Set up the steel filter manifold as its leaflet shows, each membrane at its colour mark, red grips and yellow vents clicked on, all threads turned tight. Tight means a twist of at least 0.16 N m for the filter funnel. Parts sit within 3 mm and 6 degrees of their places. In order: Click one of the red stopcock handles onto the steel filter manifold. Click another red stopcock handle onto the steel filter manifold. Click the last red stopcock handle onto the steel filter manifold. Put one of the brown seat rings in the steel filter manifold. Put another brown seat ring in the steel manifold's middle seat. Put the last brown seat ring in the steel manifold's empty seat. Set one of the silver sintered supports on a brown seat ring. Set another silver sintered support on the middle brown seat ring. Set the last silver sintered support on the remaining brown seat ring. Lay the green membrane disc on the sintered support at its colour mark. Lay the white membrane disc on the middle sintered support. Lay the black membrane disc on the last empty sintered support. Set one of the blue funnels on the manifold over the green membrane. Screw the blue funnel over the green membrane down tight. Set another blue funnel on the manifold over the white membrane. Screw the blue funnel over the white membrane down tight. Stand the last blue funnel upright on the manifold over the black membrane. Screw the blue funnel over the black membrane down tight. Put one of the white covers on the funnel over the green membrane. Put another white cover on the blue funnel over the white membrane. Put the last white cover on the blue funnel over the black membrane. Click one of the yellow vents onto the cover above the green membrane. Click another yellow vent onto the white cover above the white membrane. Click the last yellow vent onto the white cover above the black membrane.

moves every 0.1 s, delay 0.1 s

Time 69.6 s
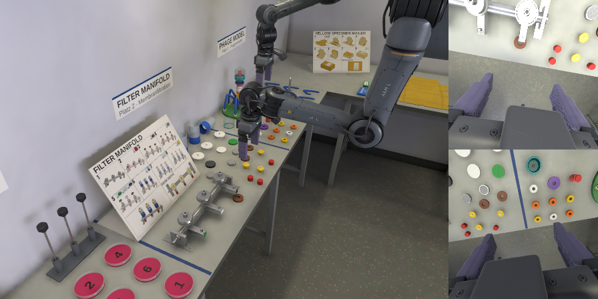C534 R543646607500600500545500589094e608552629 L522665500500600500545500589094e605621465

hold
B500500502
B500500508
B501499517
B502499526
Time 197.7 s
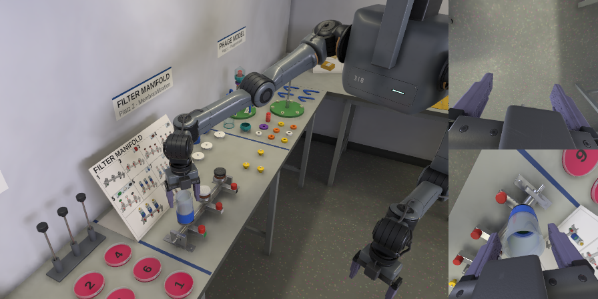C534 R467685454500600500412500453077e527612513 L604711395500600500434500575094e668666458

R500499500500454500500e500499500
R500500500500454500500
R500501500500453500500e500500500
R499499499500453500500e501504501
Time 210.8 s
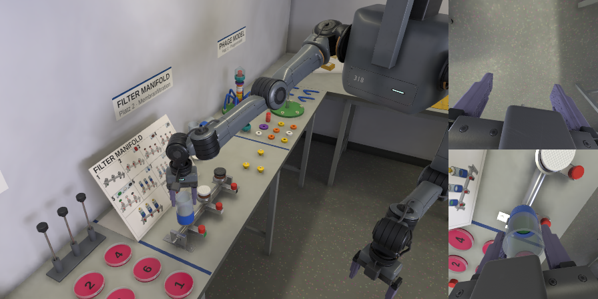C534 R467687454500600500600500503057e536609501 L604711394500600500434500575094e668666458

R500500501500550500500e499501501
R500500500500544500500
R500500500500527500500
R500500500500515500500
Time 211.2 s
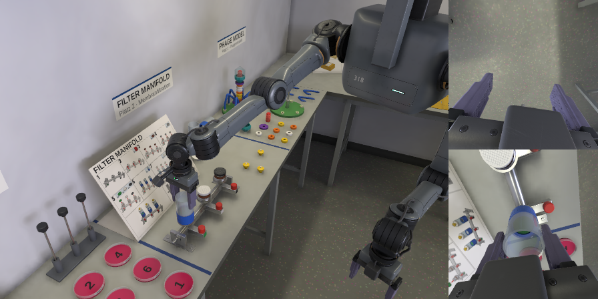C534 R467687454500600500583500445057e536609501 L604711395500600500434500575094e668666458

hold
hold
R500500500500502500514
hold
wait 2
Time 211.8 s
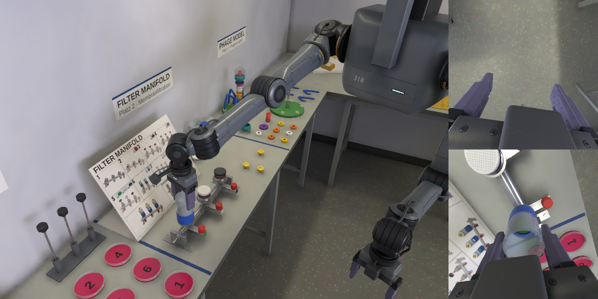C534 R467687454500600500572500431057e536608501 L604711395500600500434500575094e668666458

hold
hold
R500500500500498500500
R500498500500483500500
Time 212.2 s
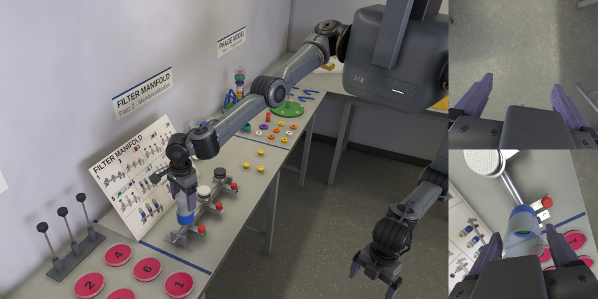C534 R467687454500600500571500430071e535608501 L604711394500600500434500575094e668666458

R500496500500466500500e503510502
R500495500500456500500e504515503
R500495501500451500500e504517505
R500494500500448500500e504518507
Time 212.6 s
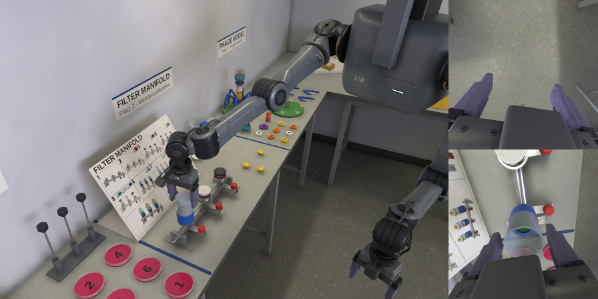C534 R467685454500600500594500467071e537612502 L604711394500600500434500575094e668666458

R500494500500448500500e503519509
R500494500500449500500e502519511
R500494501500449500500
R500495500500452500500
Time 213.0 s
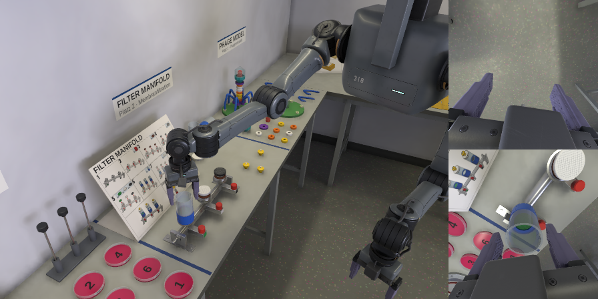C534 R467682454500600500590500544071e538620506 L604711394500600500434500575094e668666458

R500495500500458500500
R500493500500475500500
R500489500500492500500
R500482500
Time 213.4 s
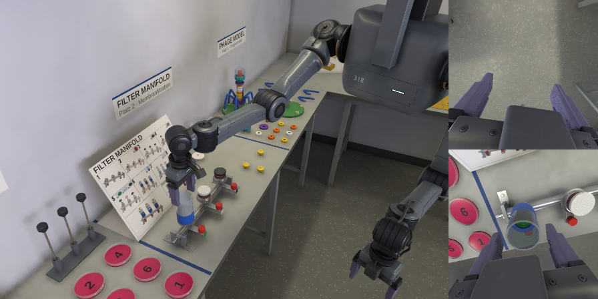C534 R467680454499600500549500587071e538624509 L604711395500600500434500575094e668666458

R500477500
R500480500
R500487500
R500494500
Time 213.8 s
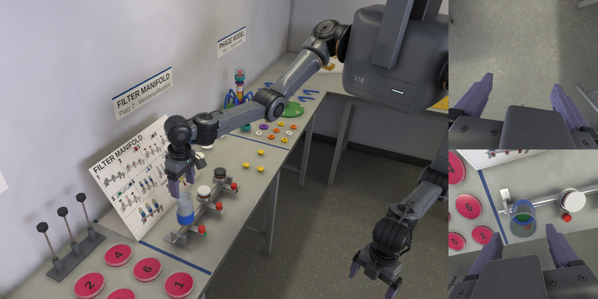C534 R467671454499600500549500587071e537624510 L604711394500600500434500575094e668666458

hold
hold
hold
R500498500 L500501500
R500495500e500495500 Le500495501
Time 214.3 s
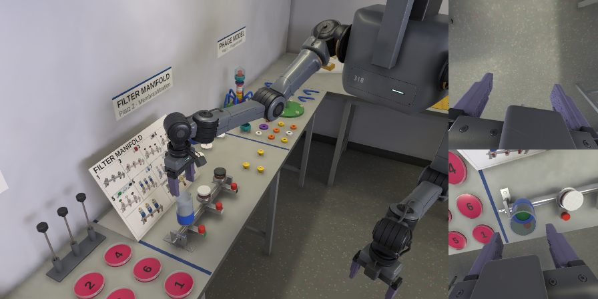C534 R467670454500600500549500587071e537624510 L604711395500600500434500575094e668666458

R500491500e500490500 Le500490502
R500489500e500487500 Le500487502
R500487500e500485500 L500501500e500486502
R500484500e500483500 Le500484502
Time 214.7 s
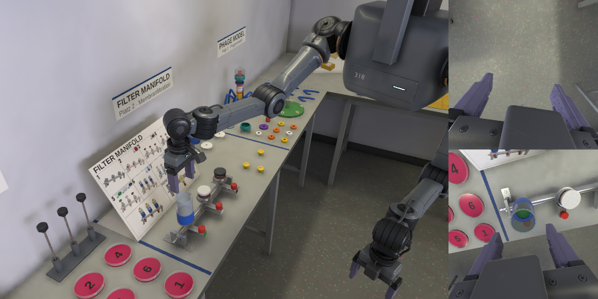C534 R467666454500600500549500587071e537620510 L604711394500600500434500575094e668662458

R500481500e500481500 Le500482501
R500481500e500481500 Le499480501
R500481500e500480501 Le499480501
R500481500e500480500 Le498480501
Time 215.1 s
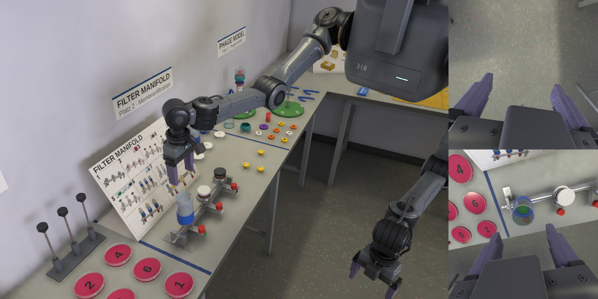C534 R467658454500600500549500587071e537612510 L604711394500600500434500575094e668654459

R500481500e500480500 Le498481501
R500482500e500482500 Le498482500
R500484500e500484500 L500499500e498484500
R500487500e500487500 Le499487500
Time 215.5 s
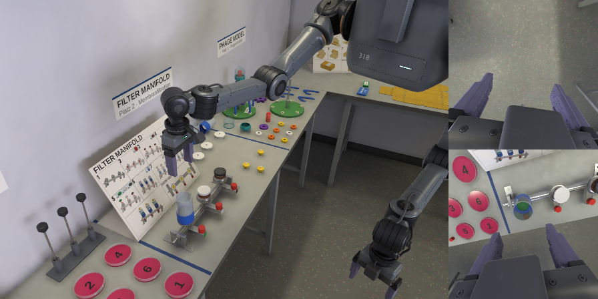C534 R467649454500600500549500587071e537603510 L604711394500600500434500575094e667646459

R500490500e500490500 Le499490499
R500493500e500493500
Re500497500
hold
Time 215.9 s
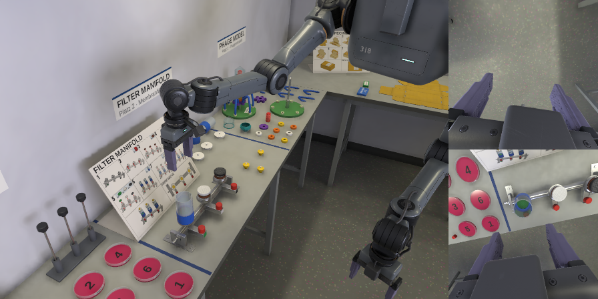C534 R467645454500600500549500587071e537599510 L604711394500600500434500575094e666641459

hold
L500499500
hold
hold
R500500505
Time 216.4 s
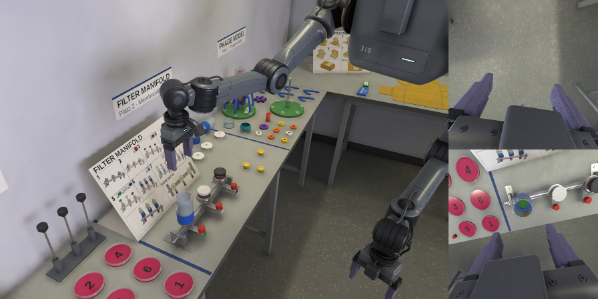C534 R467645454500600500549500587071e537599510 L604711394500600500434500575094e667641459

R499500513
R499501527501499502500
R499502539501498503500
R499505548501498503500
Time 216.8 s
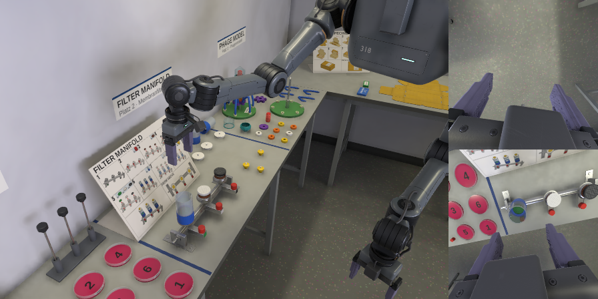C534 R467645463497600501548501588071e537604515 L604711394500600500434500575094e666641459

R498506551501498504500
R498507551502498504500
R498508551502498505500
R497509551502497505500
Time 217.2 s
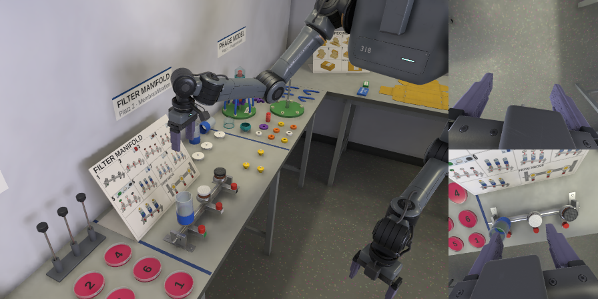C534 R466647482492600502545502589071e539617532 L604711395500600500434500575094e666641459

R497510551502497505500
R497511550502498505500
R497512550502498506500
R498513550503497506500
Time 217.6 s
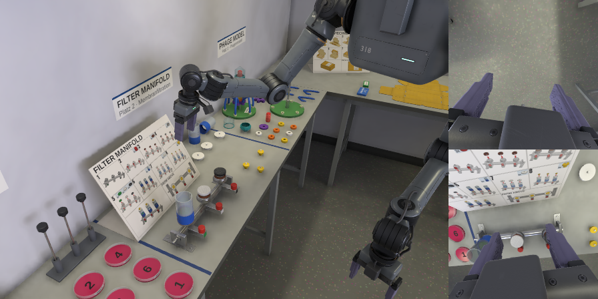C534 R464652508482598504541504591071e545626548 L604711394500600500434500575094e666641459

R498513550503497506500
R497514549502497506500
R497515549503498506500
R498516549503498506500
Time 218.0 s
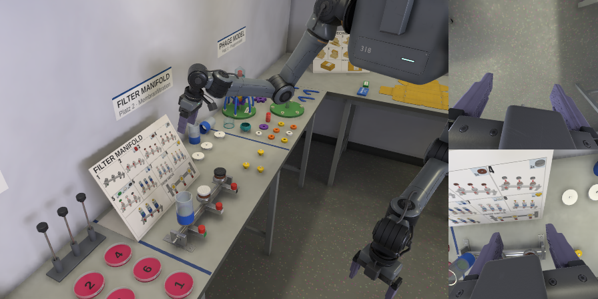C534 R462658530473596506536504593071e554632560 L604711395500600500434500575094e666641459

R497517548503497506500
R497518548503497506500
R498518548503498506500
R498519548503498506500
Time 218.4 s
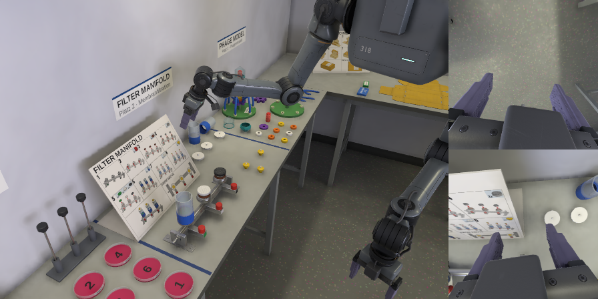C534 R461665549465593508533504594071e564636566 L604711394500600500434500575094e666641459

R498520547503497506500
R498520546503498506500
R498521546503498505500e512503496
R497522547503498505500e507501497
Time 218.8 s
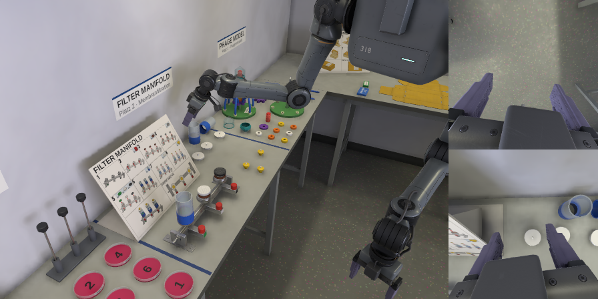C534 R460674570457589511529503596071e573639564 L604711394500600500434500575094e666641459

R497523546503498505500e504501497
R498524544502498505500
R499525543502499504500
R498523539502499504500
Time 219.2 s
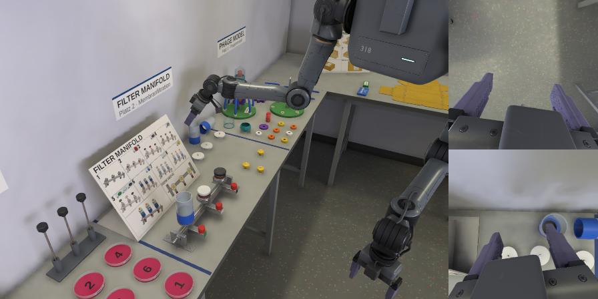C534 R459686593449585512525501597071e574639563 L604711394500600500434500575094e666641459

R498519533502499503500
R499514523501499502500
R500509514
R500505506
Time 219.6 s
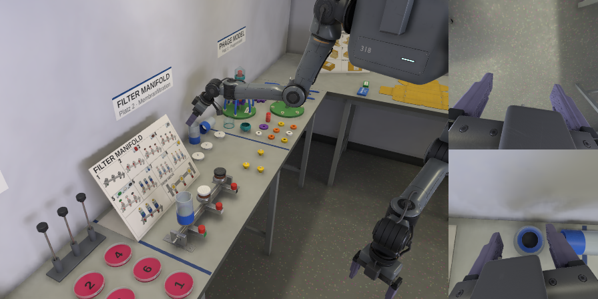C534 R458693606446583513524500597071e572639566 L604711395500600500434500575094e667641459

R500502502
hold
hold
R500505500
R500512500
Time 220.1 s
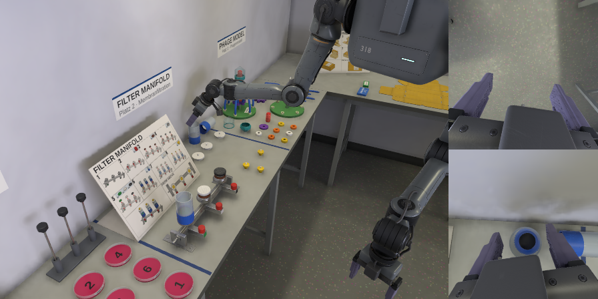C534 R458694607446583513524500597071e571638567 L604711394500600500434500575094e667641459

R500518500
R500520500501500501500
R500520499
R501517500500500500500
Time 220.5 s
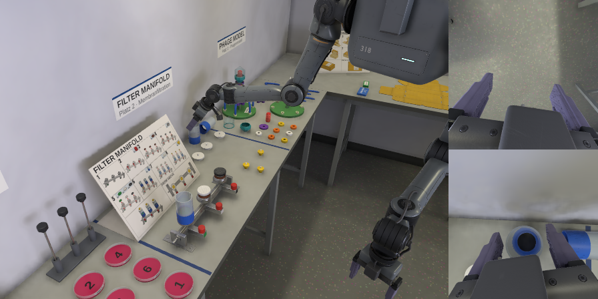C534 R458700607445583513524500597071e571638567 L604711394500600500434500575094e667641459

R500512500
R500507500
hold
hold
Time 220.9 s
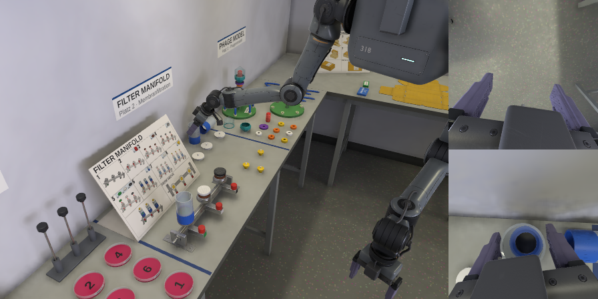C534 R458707607445582514524500597071e569638568 L604711395500600500434500575094e667641459

R500500500500500500475
hold
hold
hold
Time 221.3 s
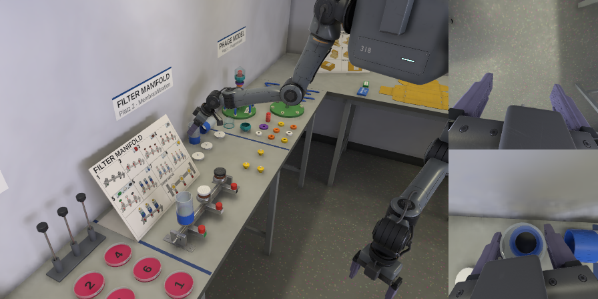C534 R458707607445582514524500597060e569638568 L604711394500600500434500575094e667641459

hold
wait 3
R500496500
R500490499
R501480492500499500500
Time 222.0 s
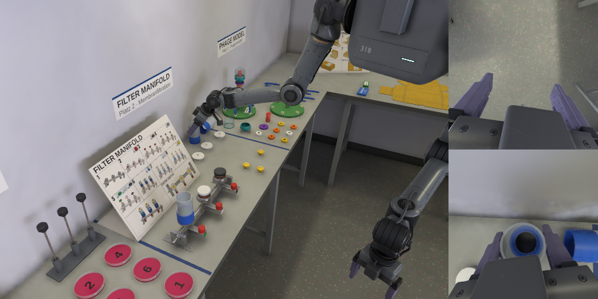C534 R458706607445582514524500597060e570638568 L604711394500600500434500575094e667641459

R503473482500497499500
R505473468500495499500
R506477458500494499500
R507480453500492498500
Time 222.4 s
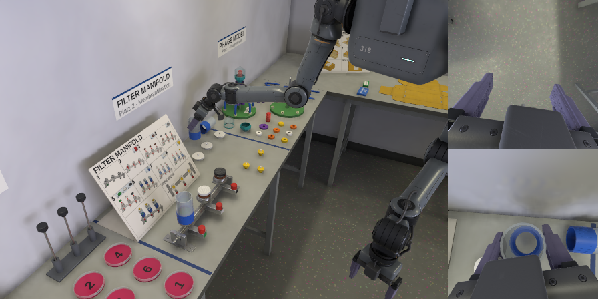C534 R459696599445583511519499598060e575639564 L604711395500600500434500575094e667641459

R507482452500491498500
R506484451500491499500
R506486450499490499500
R507486450499490498500
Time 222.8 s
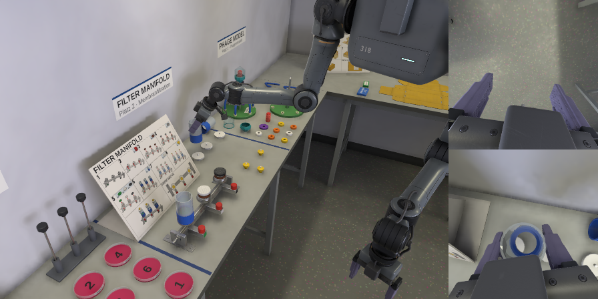C534 R463688577446584505507499600060e581641559 L604711395500600500434500575094e667641459

R507486450500489499500
R508488450500489499500
R508489449499489499500
R507489449499488500500
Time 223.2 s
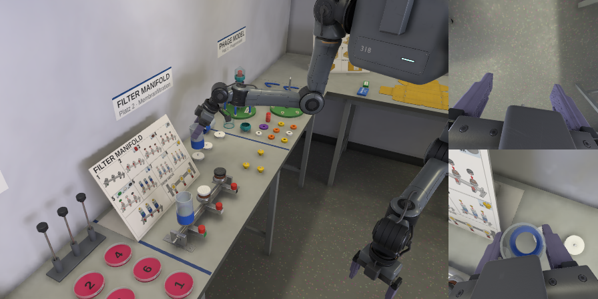C534 R466682555448585496491499600060e585641556 L604711395500600500434500575094e667641459

R507490449499488500500
R507491449500489500500
R507491448500489501500
R507492449499489501500
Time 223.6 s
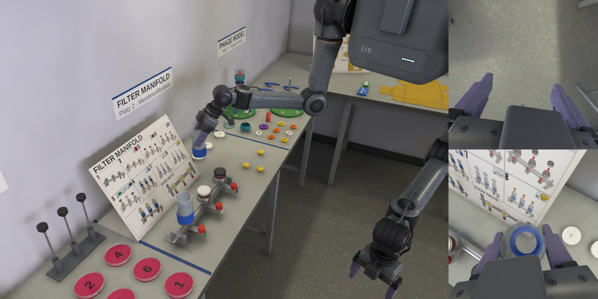C534 R470677532450585486473500596060e587641553 L604711394500600500434500575094e667641459

R508493449499490501500
R508494448499490501500
R508496449499490501500
R507498449499491502500
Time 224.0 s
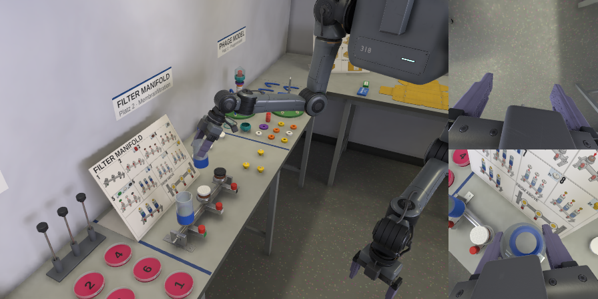C534 R474674509451584478458500591060e585641551 L604711394500600500434500575094e667641459

R507499450499492502500
R507500457499494501500
R505502465500496501500
R504502476500497501500
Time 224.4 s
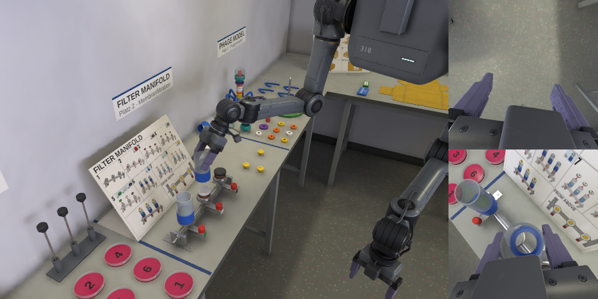C534 R477674488452583471448500585060e581640549 L604711394500600500434500575094e667641459

R502501486499498500500
R501501494
hold
hold
